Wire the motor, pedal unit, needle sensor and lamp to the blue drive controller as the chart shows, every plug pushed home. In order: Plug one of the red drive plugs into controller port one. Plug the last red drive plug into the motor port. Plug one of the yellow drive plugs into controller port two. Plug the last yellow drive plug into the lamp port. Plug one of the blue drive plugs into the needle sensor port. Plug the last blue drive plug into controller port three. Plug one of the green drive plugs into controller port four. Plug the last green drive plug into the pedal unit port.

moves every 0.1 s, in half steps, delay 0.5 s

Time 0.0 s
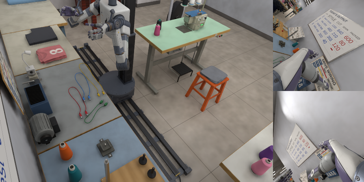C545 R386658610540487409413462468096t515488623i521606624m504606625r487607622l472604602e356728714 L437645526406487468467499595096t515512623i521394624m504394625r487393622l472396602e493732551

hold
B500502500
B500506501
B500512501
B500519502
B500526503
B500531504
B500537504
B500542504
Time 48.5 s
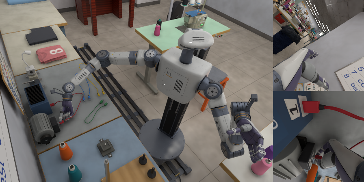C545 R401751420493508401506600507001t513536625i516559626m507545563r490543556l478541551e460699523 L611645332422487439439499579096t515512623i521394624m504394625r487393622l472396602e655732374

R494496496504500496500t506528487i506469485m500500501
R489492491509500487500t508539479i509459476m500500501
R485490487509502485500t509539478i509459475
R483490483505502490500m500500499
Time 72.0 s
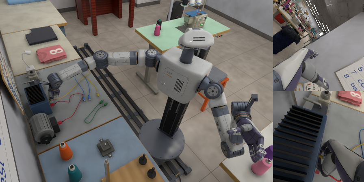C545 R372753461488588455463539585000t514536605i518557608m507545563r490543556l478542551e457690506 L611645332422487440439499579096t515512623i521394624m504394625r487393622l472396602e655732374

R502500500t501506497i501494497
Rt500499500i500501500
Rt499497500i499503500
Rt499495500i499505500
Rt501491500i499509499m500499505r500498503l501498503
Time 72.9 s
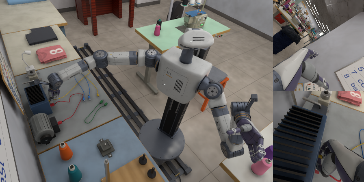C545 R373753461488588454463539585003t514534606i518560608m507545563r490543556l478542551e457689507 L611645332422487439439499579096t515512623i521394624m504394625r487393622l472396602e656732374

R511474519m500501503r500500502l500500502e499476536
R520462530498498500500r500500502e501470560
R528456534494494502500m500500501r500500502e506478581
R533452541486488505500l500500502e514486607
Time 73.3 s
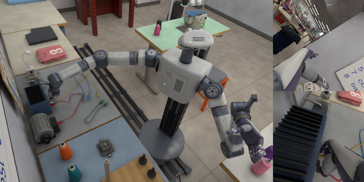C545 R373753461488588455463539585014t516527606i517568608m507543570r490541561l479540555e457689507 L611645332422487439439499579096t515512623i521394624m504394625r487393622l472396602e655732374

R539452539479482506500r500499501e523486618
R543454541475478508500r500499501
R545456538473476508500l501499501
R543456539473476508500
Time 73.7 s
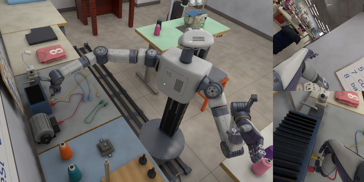C545 R376748465488588454462539584013t517527606i517567608m507544574r490541564l478540558e457686514 L611645332422487439439499579096t515512623i521394624m504394625r487393622l472396602e655732374

R543458537473476508500
R541458537475478508500
R539462535475478508500
R532466528477482506500
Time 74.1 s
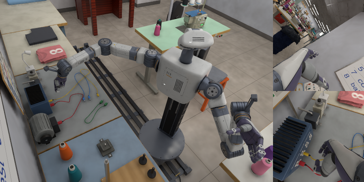C545 R385737473491578439448549570013t517527606i517566608m506543574r490540566l478539560e463683542 L611645332421487440439499579096t515512623i521394624m504394625r487393622l472396602e655732374

R526474524481484507500
R515484513
hold
hold
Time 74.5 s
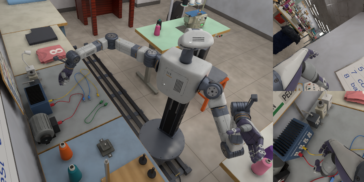C545 R392729479496568427437555555013t517527606i517566608m506543574r490540566l479539560e471682556 L611645332421487440439499579096t515512623i521394624m504394625r487393622l472396602e656732374

hold
hold
B500498500
B498493501
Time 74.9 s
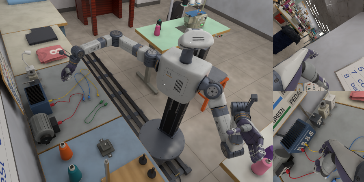C545 R397724483500560420430558543013t517527606i517566608m506543574r490540566l479539560e478682565 L611645332421487440439499579096t515512623i521394624m504394625r487393622l472396602e656732374

B495485503
B492476505
B489469507
B487462508
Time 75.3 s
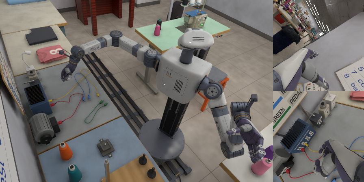C545 R397724483500560420431558543013t517527606i517566608m506543574r490540566l479539560e478682565 L611645332421487439439499579096t515512623i521394624m504394625r487393622l472396602e656732374

B485456509
B482450511
B480445512
B479442512
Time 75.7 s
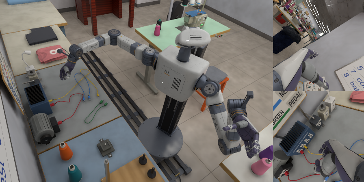C545 R392724488501560420430558542013t517527606i517566608m506543574r490540566l479539560e472682572 L608645340422487438438499578096t515512623i521394624m504394625r487393622l472396602e652732383

B477439513
B475437514
B473435514
B472434514
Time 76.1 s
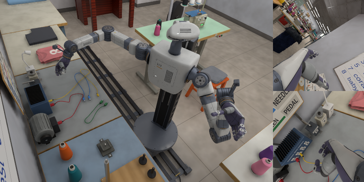C545 R382724499504560420429558540013t517527606i517566608m506543574r490540566l479539560e461682582 L602645356424487436436499577096t515512623i521394624m504394625r487393622l472396602e646732398

B472435514
B472437514
B473439513
B474443513
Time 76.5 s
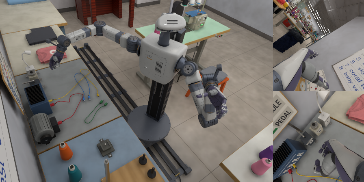C545 R367724515507560420427558537013t517527606i517566608m506543574r490540566l479539560e443682601 L592645382427487433433499574096t515512623i521394624m504394625r487393622l472396602e634732424

B474448512
B476453511
B479458509
B482464508
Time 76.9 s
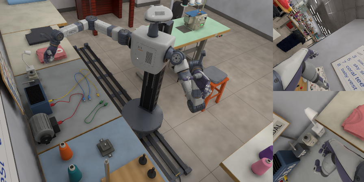C545 R351724533510560421426558534013t517527606i517566608m506543574r490540566l479539560e424682622 L582645409430487430430499571096t515512623i521394624m504394625r487393622l472396602e622732453

B484470507
B488477505
B492484503
B495492502
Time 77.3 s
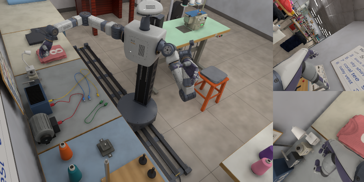C545 R339724547513560421425558531013t517527606i517566608m506543574r490540566l479539560e407682639 L574645432432487428427499569096t515512623i521394624m504394625r487393622l472396602e612732477

hold
hold
hold
hold
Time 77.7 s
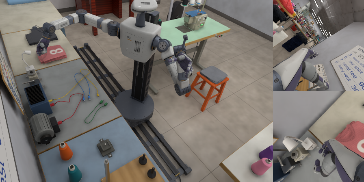C545 R331724555514560421424558530013t517527606i517566608m506543574r490540566l479539560e397682650 L568645444433487427426500567096t515512623i521394624m504394625r487393622l472396602e605732493

hold
hold
hold
hold
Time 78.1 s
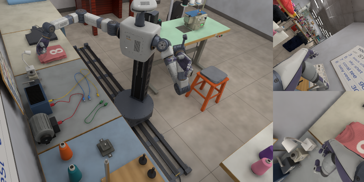C545 R332724555515560421424558530013t517527606i517566608m506543574r490540566l479539560e397682650 L569645444434487426426499567096t515512623i521394624m504394625r487393622l472396602e605732493

R523504488502494504500
R548506476503488508500
R567508465505484510500
R573508459507484511500
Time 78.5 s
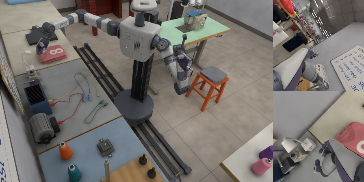C545 R331724555515560421424558530013t517527606i517566608m506543574r490540566l479539560e397682650 L569645444434487426426499567096t515512623i521394624m504394625r487393622l472396602e605732493

R584510452507480513500
R594512449507478515500
R600512447507476517500
R604512446509474517500
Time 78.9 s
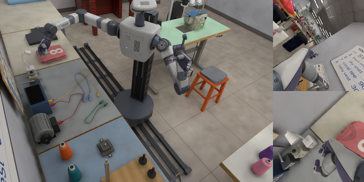C545 R337725552516562423421555527013t517527606i517566608m506543574r490540566l479539560e397682651 L569645444434487426426499567096t515512623i521394624m504394625r487393622l472396602e605732494

R605514444509474517500
R605514444509476515500
R602514446509476515500
R605514444509474517500
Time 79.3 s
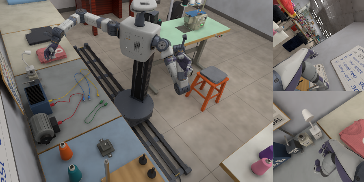C545 R355727543520567429413545518013t517527606i517566608m506543574r490540566l479539560e397682651 L569645444434487426426499567096t515512623i521394624m504394625r487393622l472396602e605732494

R603512444507474517500
R605514444507476515500e470508420
R605514444509476515500e471504410
R605512444509476517500
